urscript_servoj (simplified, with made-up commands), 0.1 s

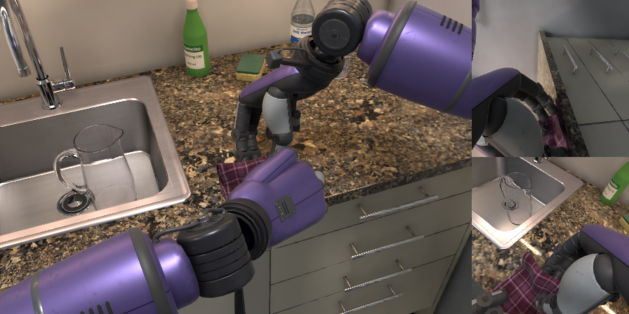R joints 59 13 -57 78 55 -78 37, 798 28 43, -36 18 -91, 89 36 -28, 36, tips 27 51 218, 42 113 220, 11 114 219, -17 70 109, -37 68 99. L joints 47 36 -78 118 -1 -49 3, 717 36 29, 77 6 -63, -18 98 -12, 74, tips 24 -32 218, 41 -132 219, 11 -132 219, -17 -70 116, -38 -69 104. Torso joints 587. Camera 113 202 713, 73 -13 -67, -21 -98 -4
right: servoj([1.0259, 0.2275, -0.9990, 1.3569, 0.9577, -1.3538, 0.6460])
right: rq_move(200)
right: set_thumb([0.027, 0.051, 0.218])
right: set_index([0.042, 0.113, 0.220])
right: set_middle([0.011, 0.114, 0.219])
right: set_ring([-0.017, 0.070, 0.109])
right: set_little([-0.037, 0.068, 0.099])
left: servoj([0.8168, 0.6225, -1.3638, 2.0671, -0.0133, -0.8536, 0.0468])
left: rq_move(143)
left: set_thumb([0.024, -0.032, 0.218])
left: set_index([0.041, -0.132, 0.219])
left: set_middle([0.011, -0.132, 0.219])
left: set_ring([-0.017, -0.070, 0.116])
left: set_little([-0.038, -0.069, 0.104])
set_torso([0.587])

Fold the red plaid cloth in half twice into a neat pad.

right: servoj([1.0303, 0.2223, -1.0065, 1.3562, 0.9340, -1.3491, 0.6587])
right: rq_move(165)
right: set_thumb([0.026, 0.039, 0.218])
right: set_index([0.041, 0.125, 0.219])
right: set_middle([0.011, 0.126, 0.219])
right: set_ring([-0.018, 0.071, 0.114])
right: set_little([-0.037, 0.069, 0.103])
left: servoj([0.8140, 0.6236, -1.3639, 2.0613, -0.0124, -0.8441, 0.0503])
left: rq_move(142)
left: set_thumb([0.029, -0.032, 0.218])
left: set_index([0.041, -0.133, 0.219])
left: set_ring([-0.017, -0.070, 0.115])
left: set_little([-0.037, -0.069, 0.104])
